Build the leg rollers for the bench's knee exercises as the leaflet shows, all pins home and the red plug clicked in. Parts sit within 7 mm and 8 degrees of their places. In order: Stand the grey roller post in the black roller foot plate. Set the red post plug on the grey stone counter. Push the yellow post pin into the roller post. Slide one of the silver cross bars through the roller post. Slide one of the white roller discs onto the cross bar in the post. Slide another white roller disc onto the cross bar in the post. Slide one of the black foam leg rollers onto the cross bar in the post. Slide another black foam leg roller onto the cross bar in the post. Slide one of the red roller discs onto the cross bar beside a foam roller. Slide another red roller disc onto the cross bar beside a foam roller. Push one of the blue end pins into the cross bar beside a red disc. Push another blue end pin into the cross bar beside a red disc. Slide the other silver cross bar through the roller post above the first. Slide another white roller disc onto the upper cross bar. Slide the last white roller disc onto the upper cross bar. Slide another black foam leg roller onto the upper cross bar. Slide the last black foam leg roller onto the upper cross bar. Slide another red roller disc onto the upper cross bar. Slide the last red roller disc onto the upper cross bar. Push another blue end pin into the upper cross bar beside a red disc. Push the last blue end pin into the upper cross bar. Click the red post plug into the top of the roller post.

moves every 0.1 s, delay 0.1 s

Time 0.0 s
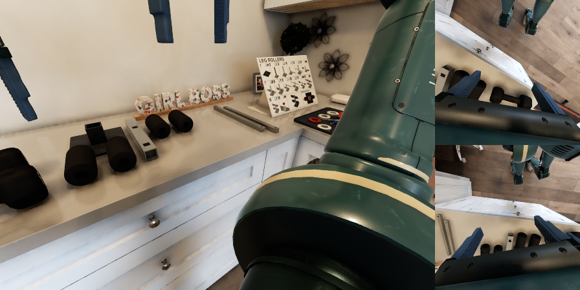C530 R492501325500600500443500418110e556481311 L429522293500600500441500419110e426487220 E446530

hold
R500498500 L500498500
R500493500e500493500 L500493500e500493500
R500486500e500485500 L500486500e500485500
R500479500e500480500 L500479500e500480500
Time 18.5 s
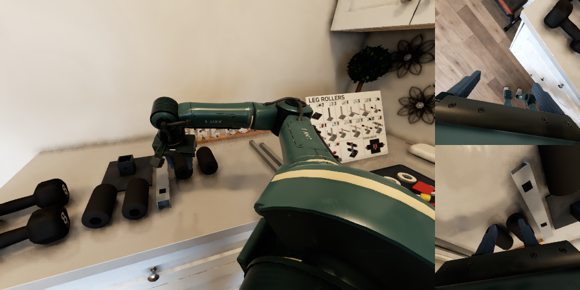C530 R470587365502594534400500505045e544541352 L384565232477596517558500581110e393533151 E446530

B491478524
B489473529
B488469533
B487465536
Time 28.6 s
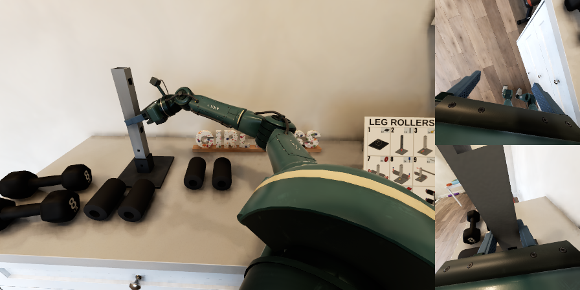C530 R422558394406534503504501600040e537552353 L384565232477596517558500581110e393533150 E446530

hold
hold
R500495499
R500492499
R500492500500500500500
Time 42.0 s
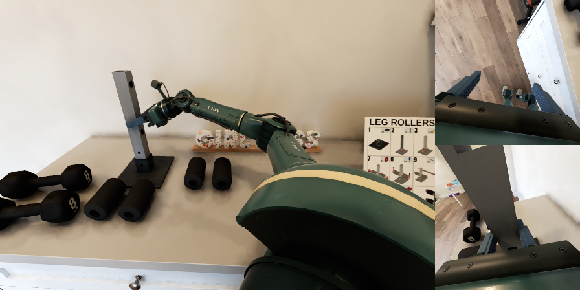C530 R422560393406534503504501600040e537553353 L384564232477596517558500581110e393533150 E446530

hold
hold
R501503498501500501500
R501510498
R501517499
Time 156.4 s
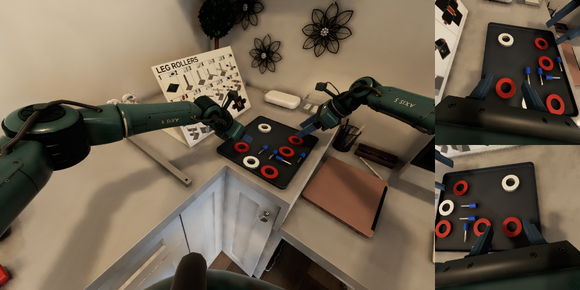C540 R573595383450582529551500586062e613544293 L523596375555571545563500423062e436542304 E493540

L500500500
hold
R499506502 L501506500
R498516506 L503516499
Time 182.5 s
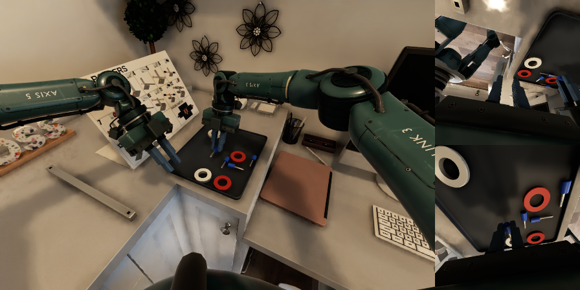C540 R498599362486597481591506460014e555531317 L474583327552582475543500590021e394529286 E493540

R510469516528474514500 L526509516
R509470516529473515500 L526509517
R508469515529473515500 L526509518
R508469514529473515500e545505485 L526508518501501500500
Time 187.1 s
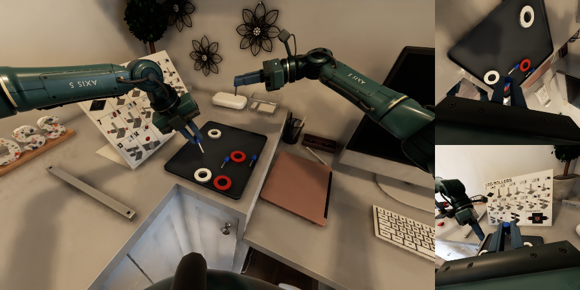C540 R511548380404526514514500599014e596549306 L484580352544588517588454512013e406525293 E493540

L468477501530527502500
L468476501530527502500
L469477500530527501500
L469477500530527501500
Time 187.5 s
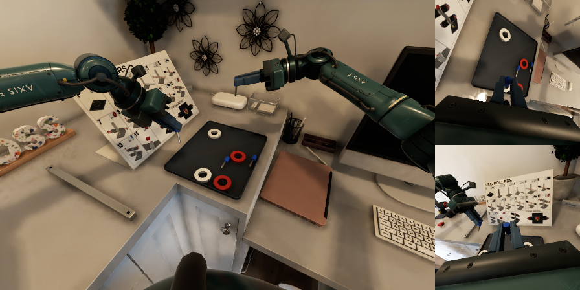C540 R511548380404526514514500599014e596549306 L470570352552578535583464458013e389527281 E493540

L471478500528526501500
L474479500526524501500
L477483499523520501500
L482486499518515501500
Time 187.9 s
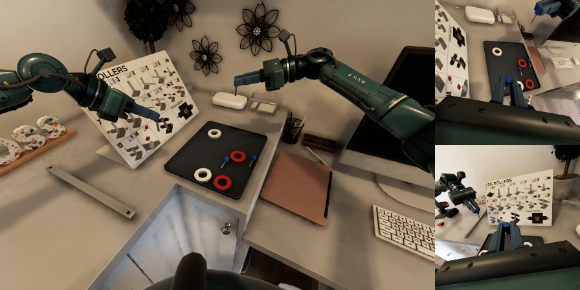C540 R511548380404526514514500599014e596549306 L458560352566562542561489421013e378535269 E493540

L490492500510509501500
L497498500504504500500
L501500500
hold
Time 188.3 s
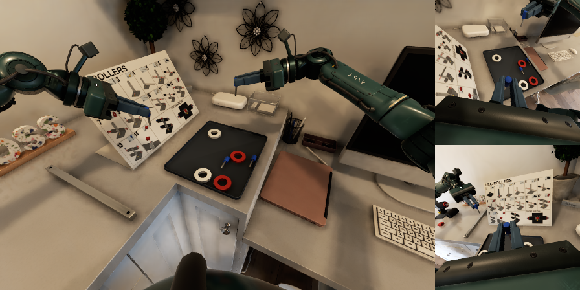C540 R511548380404526514514500599014e596549306 L454558352570557543552501414013e375538265 E493540

hold
hold
B498502504
B494506514
B488512529
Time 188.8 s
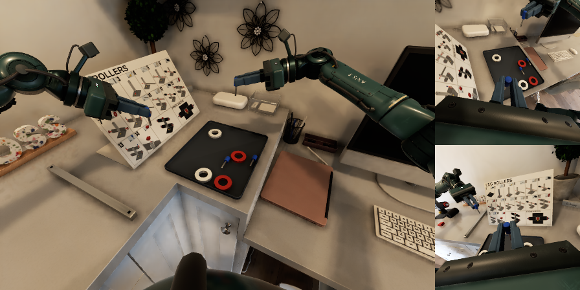C541 R511548380404526514514500599014e596549306 L454558351570557543552500414013e375538266 E493540

B481518543
R498499498 B475523556
B470527565
B468529571
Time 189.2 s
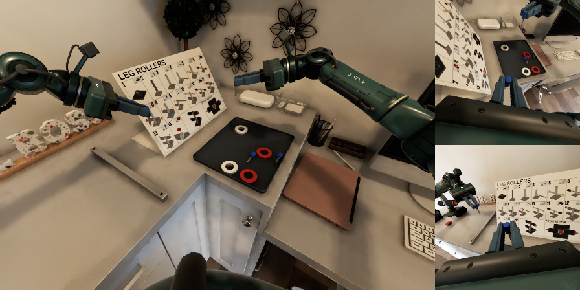C541 R511548380404526514514500599014e599549305 L454558352570557543552500414013e378538270 E493540

B467530573
B467529573
B470527567
B474524560
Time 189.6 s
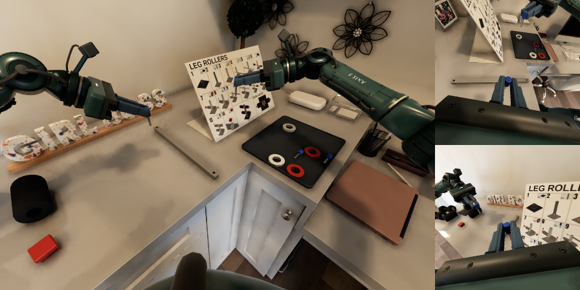C540 R511548380404526514514500599014e600549305 L454558352570557543552500414013e378538270 E493540

B479520549
B484515536
B490509521
B497504509
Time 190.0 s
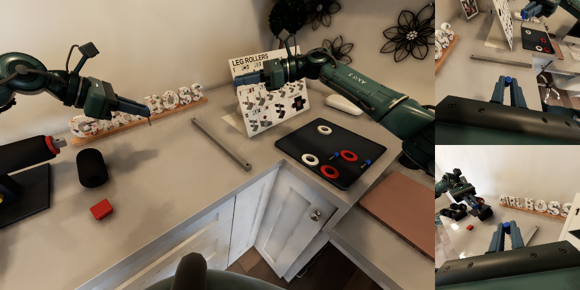C540 R511548380404526514514500599014e597549306 L454558352571557543552500414013e376538267 E493540

B499504507
B498509515
B495516526
B493523536
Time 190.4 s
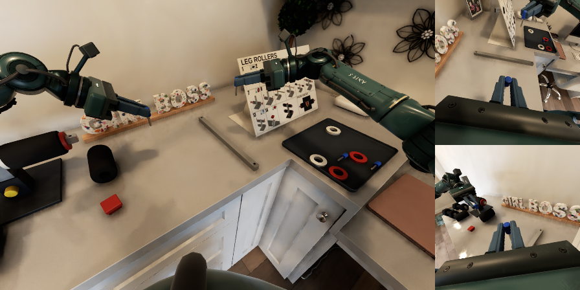C541 R511548380404525514514500599014e597549305 L454558351570557543552500414013e376538267 E493540

B492528543
B491531549
B489533554
B488535557
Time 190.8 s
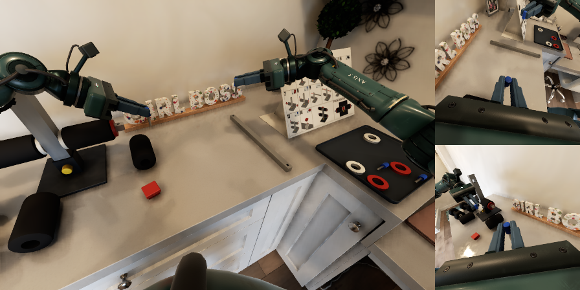C541 R511548380404526514514500599014e599549305 L454558352570557543552500414013e378538268 E493540

B488536559
B489535557
B489534556
B490531551
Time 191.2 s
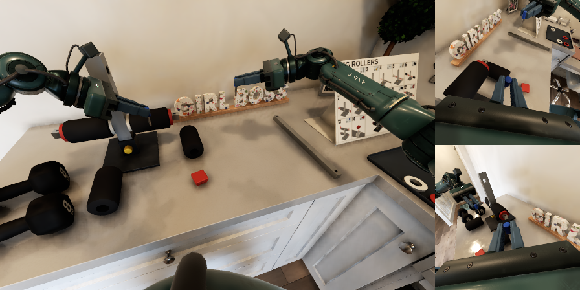C540 R511548380404526514514500599014e599549305 L454558352570557543552500414013e378538269 E493540

B491527545
B492523538
B494518530
B497513520
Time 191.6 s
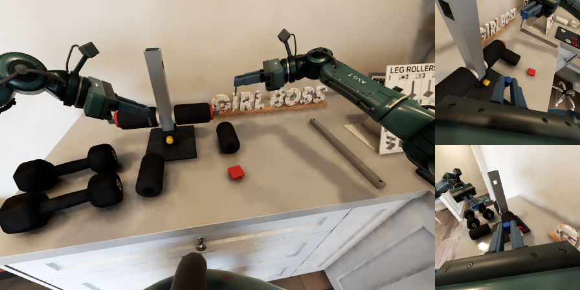C540 R511548380404526514514500599014e598549305 L454558352570557543552500414013e377538267 E493540

B499507510
hold
hold
hold
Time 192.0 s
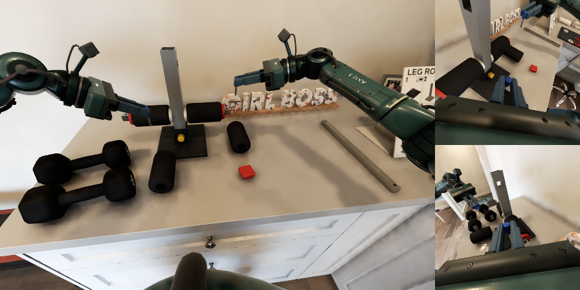C540 R511548380404526514514500599014e596549306 L454558352570557543552500414013e375538265 E493540

hold
hold
hold
R500501501 L498500501
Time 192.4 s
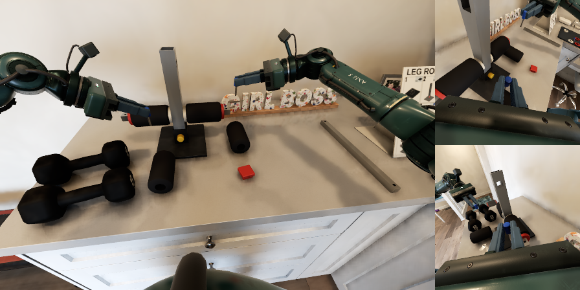C540 R511548380404526514514500599014e596549306 L454558352570557543552500414013e375538265 E493540

R497504505 L488500509
R493509510 L475500519
R489514515 L464500529
R489516517 L457500536500499501500
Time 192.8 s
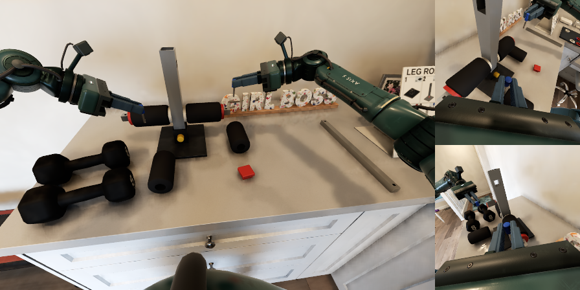C540 R509551384404526514514500599014e591550309 L445557359571557542551500414013e376540268 E493540

R490515515 L456500540
R492515512500501499500 L459500541
R494514509 L465502537
R497513507 L473505530
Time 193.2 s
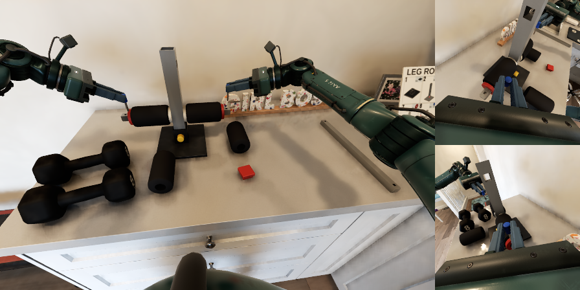C540 R505557389405526514515500599014e585551311 L430558373570557542552500414013e382540275 E493540

R498512504 L483510520
R499511501 L491513511
R499507500 L496510504
L498504501
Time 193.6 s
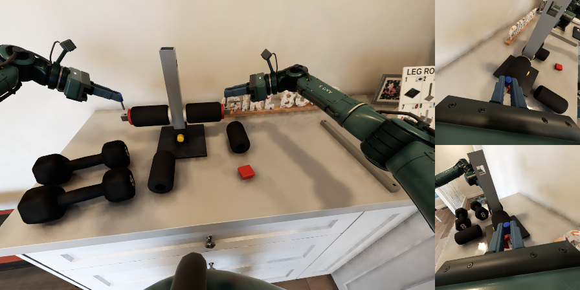C540 R505562390405526514515500599014e582553312 L423562381570557543552500415013e389541283 E493540

hold
hold
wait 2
R501503499 L501505499501500501500
R502506499 L501509499502500502500
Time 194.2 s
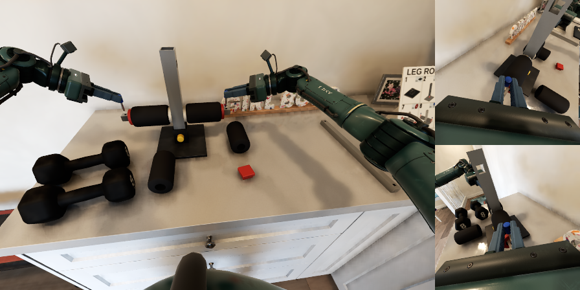C540 R504562391405526514515500599014e582554312 L423563381570557543552501415013e389542282 E493540

R502508499 L500511499
R501508499 L499509500
R500508500 L499508500
R500507500 L500507500
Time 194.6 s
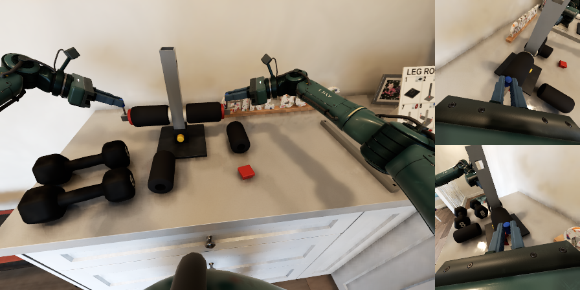C540 R505565390405526515515500599014e583556311 L423567381569558544552503415013e388544282 E493540

hold
R500501500
L500500500
hold
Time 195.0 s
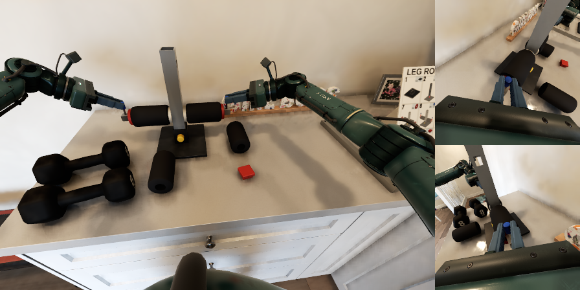C540 R505567390405526515515500599014e583556311 L423568381569558544552503415013e388544281 E493540

R500501500
R500503500 L500502500
R500505500 L500505500
R500505500 L500506500
R500505500500499500500 L500506500
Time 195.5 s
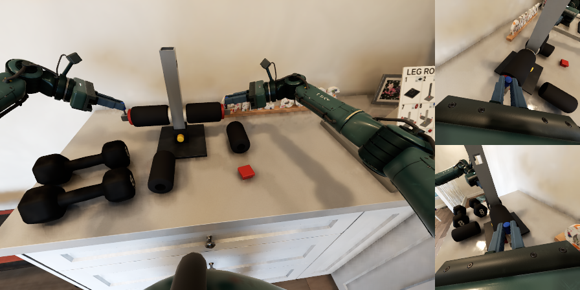C540 R505568390405526515515500599014e582557311 L423570381569558544552503415013e388545281 E493540

R500506500 L500506500
R501506500 L500506500
R501506500 L500506500
R501505500 L501506500
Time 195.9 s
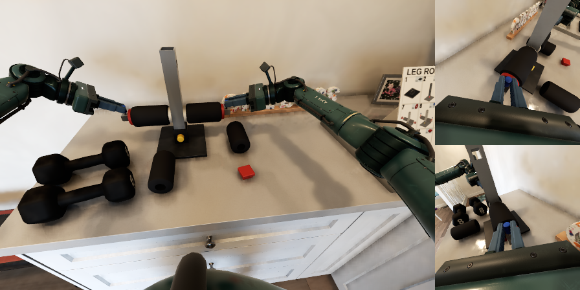C540 R505570390404526514514500599014e581558311 L423572381569558544552503415013e388546281 E493540

R501506500 L501506500
R500505500 L500504500
R500503500 L500503500
hold
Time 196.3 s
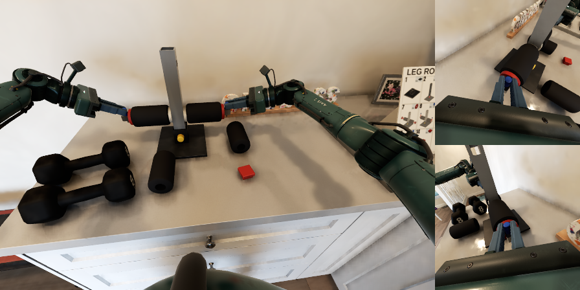C540 R505573390404526514514500599014e581559311 L423574381569558544552503415013e388547281 E493540

hold
R500502501500500500516 L501502500499500500517
hold
hold
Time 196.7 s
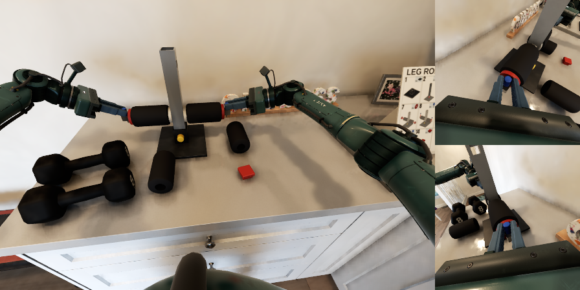C540 R505573390404526514514500599024e581559311 L423574381569558544552502415027e388547281 E493540

hold
hold
hold
R506498499 L497498498
R518495497 L492494495
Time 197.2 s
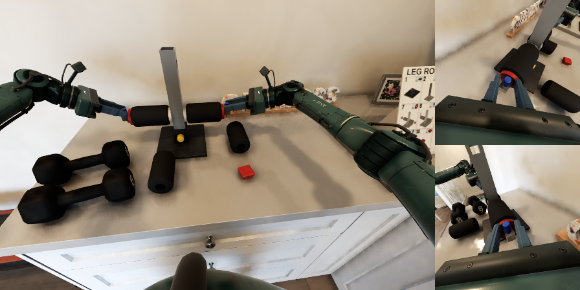C540 R505573390404526514514500599030e581559311 L423574381569558544552502415030e388547281 E493540

R529492495 L487489492
R532491494 L486487491
R529495494505496496503 L485487490
R520501492514489488500 L486488490
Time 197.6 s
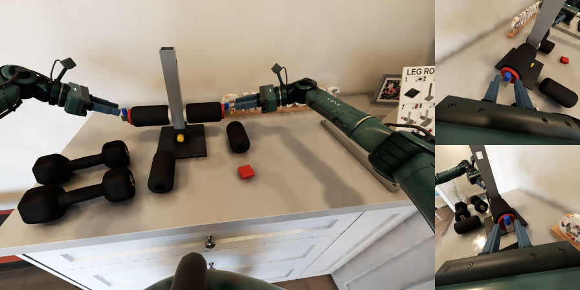C540 R515570389404526514515500599030e588558309 L419571378569558544552502415030e385546279 E493540

R514505491522484482500 L488489488498497501500
R512508489526481479500 L494492484495492502500e483489479
R514509489528480478500 L500494478492487504500
R515509490528479477500 L505496472490483504500
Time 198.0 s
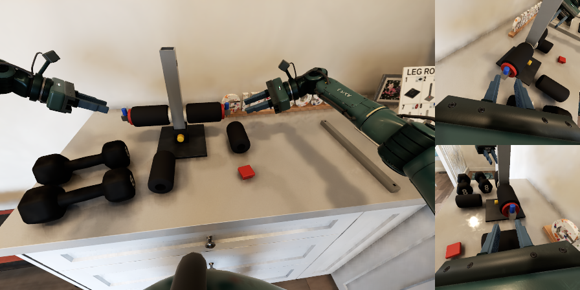C540 R524573384412548505486466593033e590551309 L414566371564562546559500419030e378541269 E493540

R515509491528479476500 L507497469488480505500
R515509492529479476500 L507497467487478505500
R515508493528479477500 L508496466487478505500
R516508494528479477500 L508497465487478505500
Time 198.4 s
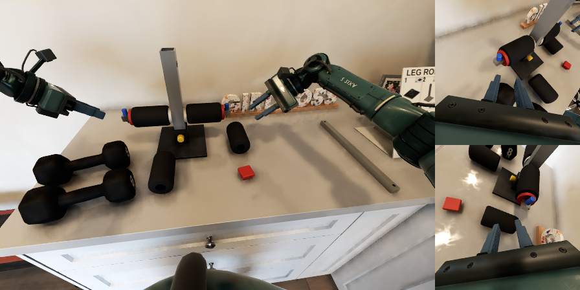C540 R530577381432573507446444563033e595546307 L416565358544574551580493441030e371535257 E493540

R515507494529479477500 L508497465486477505500
R515506495529480477500 L507497465486477505500
R515505495529479477500e521491485 L507496465487477506500
R515505495528479477500 L507496465487478506500
